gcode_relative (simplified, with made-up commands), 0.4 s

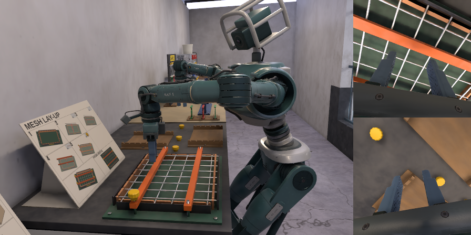R 330 -339 163, 0 0 -100, -70 72 0, 34. L 468 277 102, 1 0 -100, -3 -100 0, 52. Base. Camera 411 1190 436, -3 -97 -22, -100 4 -5

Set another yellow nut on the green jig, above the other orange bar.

T2 G91 G1 X-24.2 Y-94.0 Z-4.8
